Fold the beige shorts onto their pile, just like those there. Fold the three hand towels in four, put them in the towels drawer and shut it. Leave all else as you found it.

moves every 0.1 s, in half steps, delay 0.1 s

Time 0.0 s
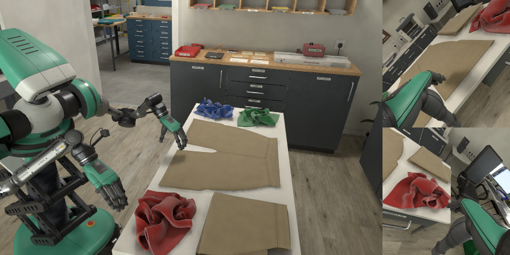C528 R439656425499600501586501448096t515488623i521606624m504606625r487607622l472604602e350643399 L482671534500600500414500551096t515512623i521394624m504394625r487393622l472396602e417670600

hold
R498492501 L500492500
R498474501499500498500e503498515 L498476501499500498500e497474507
R498456501e502490525 L498458501e492450510
R497442502e501474531 L497444502e494436509
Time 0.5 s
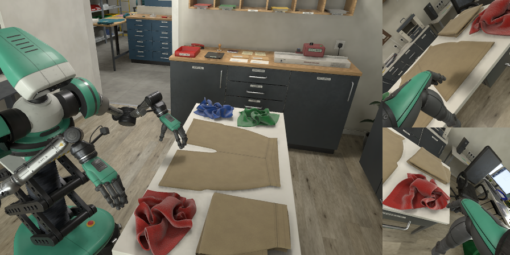C528 R440650425500600500586500448096t515488623i521606624m504606625r487607622l472604602e351641402 L482665534501600500414501551096t515512623i521394624m504394625r487393622l472396602e417665601

R496446500e501470528 L497446502500500500500e496438505
R500454500e497468525 L500452500e496444505
R502462499e495468522 L502460499e493448504
R500464500e495470522 L499464498e492450505
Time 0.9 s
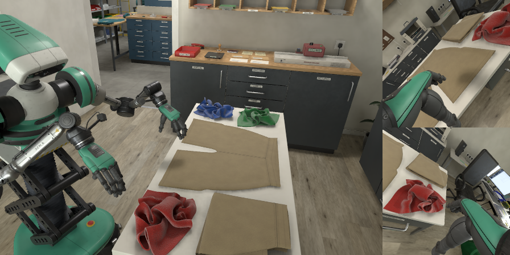C528 R439639425500600500586500448096t515488623i521606624m504606625r487607622l472604602e351634407 L482655534501600500414501551096t515512623i521394624m504394625r487393622l472396602e416652602

R500464500e496472524 L500464500e493450504
R500468500e497474525 L500466500e493452504
R502480499e496480527 L502478499501500502500e489456505
R502496499501500502500e498496523 Le491472504
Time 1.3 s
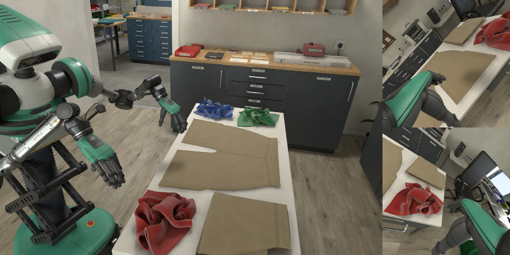C528 R439632425500600500586500448096t515488623i521606624m504606625r487607622l472604602e350629413 L482648534500600500414500551096t515512623i521394624m504394625r487393622l472396602e414642603

Re500506512 L500502500
hold
hold
hold
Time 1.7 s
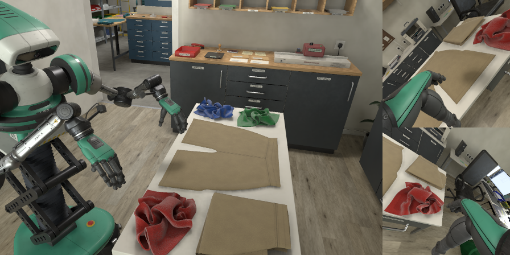C528 R439633425499600501586501448096t515488623i521606624m504606625r487607622l472604602e350630414 L482649534500600501414500551096t515512623i521394624m504394625r487393622l472396602e414641603

hold
B501504499
R500498500 B503512497
B506521495
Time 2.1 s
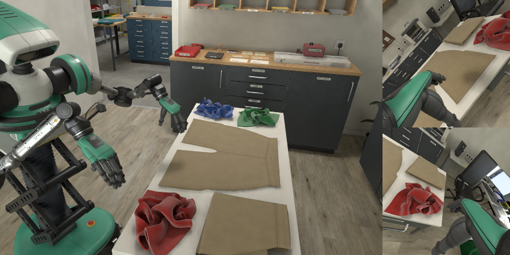C528 R440633425500600501585501448096t515488623i521606624m504606625r487607622l472604602e351630416 L483648535500600501414500552096t515512623i521394624m504394625r487393622l472396602e416641605

B508529493
L505502504 B511536491
B513543489
B515549487
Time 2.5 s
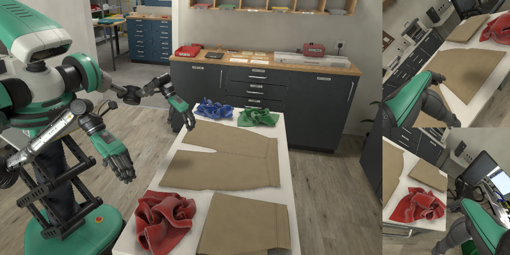C528 R449633433500600501584501446096t515488623i521606624m504606625r487607622l472604602e360630425 L495648541500600501416500554096t515512623i521394624m504394625r487393622l472396602e429641613

B516554486
B517559485
B518563484
B520566483
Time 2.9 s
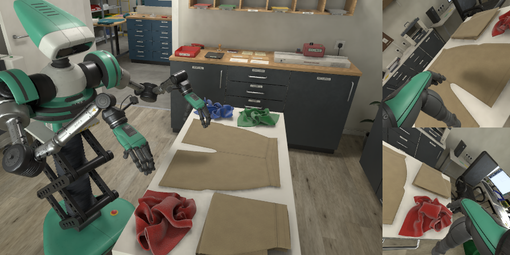C528 R465633445499600501582501442096t515488623i521606624m504606625r487607622l472604602e375630442 L516648551500600501418500558096t515512623i521394624m504394625r487393622l472396602e453641625

B520568483
B520568483
B520567483
B520566483
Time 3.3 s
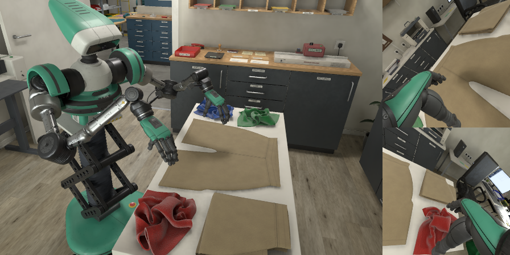C528 R484633459499600501578501438096t515488623i521606624m504606625r487607622l472604602e394630459 L540648562500600500421500562096t515512623i521394624m504394625r487393622l472396602e481641639

B519564483
B518560484
B517555486
B515550488
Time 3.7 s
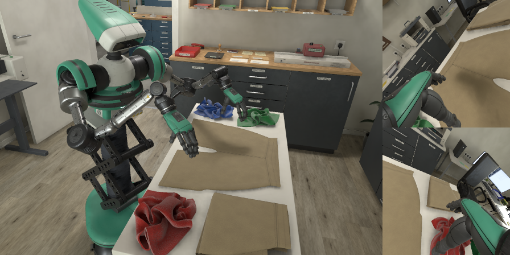C528 R501633470499600501575501434096t515488623i521606624m504606625r487607622l472604602e411630474 L562648570500600500424500565096t515512623i521394624m504394625r487393622l472396602e507641650

B512543489
B510536490
B508529492
B506522495
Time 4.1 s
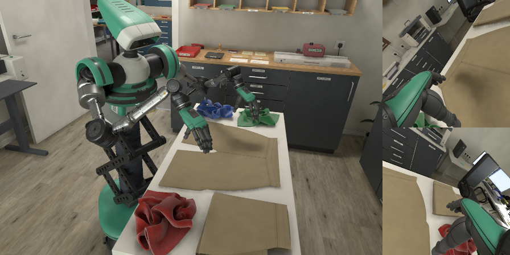C528 R512633476499600501573501432096t515488623i521606624m504606625r487607622l472604602e422630484 L576648575500600500426500568096t515512623i521394624m504394625r487393622l472396602e523641656

B504513497
hold
hold
hold
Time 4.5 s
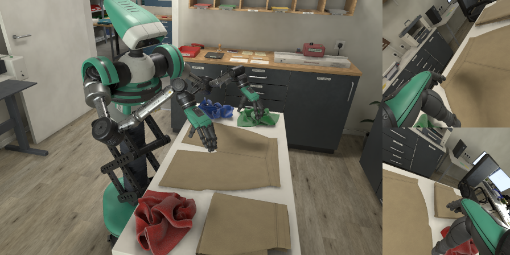C528 R514633477499600501573501432096t515488623i521606624m504606625r487607622l472604602e424630485 L579648575500600500427500568096t515512623i521394624m504394625r487393622l472396602e526641657

hold
hold
hold
hold
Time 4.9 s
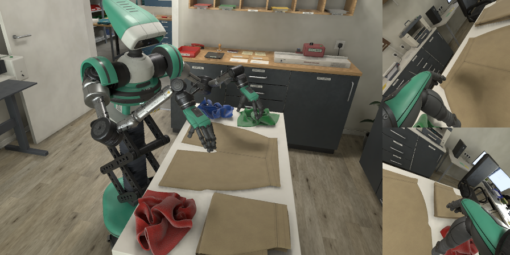C528 R514633477499600501573501432096t515488623i521606624m504606625r487607622l472604602e424630485 L579648575500600500427500568096t515512623i521394624m504394625r487393622l472396602e526641657

hold
R498500504500498500500t500503501i500497501m500497500r500497500l500498501 L500498500t500497501i500503501m500503500r500503500l500502501
R498500511500494500500t500508501i500492501m500491500r500491500l500494503 L503500498500502500500t500492501i500508501m500509500r500509500l500506503
R497500521499490498500t500512501i500489501m500488500r500488500l500492504 L508500497501506497500t500488501i500511501m500512500r500512500l500508504
